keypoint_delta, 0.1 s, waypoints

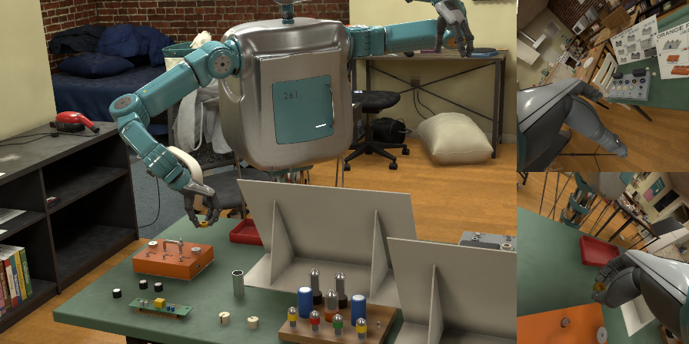R -193 704 1765, 0 100 0, 89 0 45, 18, tips 14 32 124, 24 63 125, 6 66 124. L 515 314 1960, 0 100 0, -41 0 91, 96, tips 15 12 123, 21 -106 124, 4 -106 125. Base. Camera 807, -2 31 95, 100 6 0

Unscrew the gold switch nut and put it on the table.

R522499506511500516488500484t500511497i499498499m500492497 L500500501500501500500501500 B500500500
